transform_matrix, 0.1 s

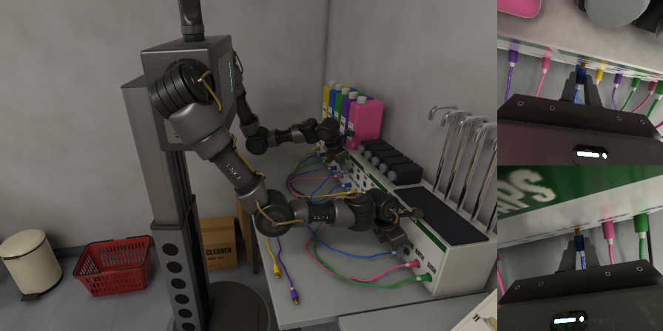R 652 -175 53, 40 9 -91, 23 -97 0, 16. L 558 220 124, 40 9 -91, 23 -97 0, 16. Base. Camera 293 -913 745, -11 88 -46, 99 9 -6
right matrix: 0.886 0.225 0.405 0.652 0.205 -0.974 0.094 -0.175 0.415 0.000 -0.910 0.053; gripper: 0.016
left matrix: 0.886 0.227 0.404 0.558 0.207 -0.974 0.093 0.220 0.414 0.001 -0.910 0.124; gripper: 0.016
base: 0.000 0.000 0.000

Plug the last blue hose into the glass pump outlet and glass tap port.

right matrix: 0.883 0.226 0.411 0.665 0.206 -0.974 0.093 -0.172 0.421 0.002 -0.907 0.053; gripper: 0.000
left matrix: 0.882 0.227 0.412 0.573 0.206 -0.974 0.097 0.222 0.424 -0.001 -0.906 0.124; gripper: 0.000
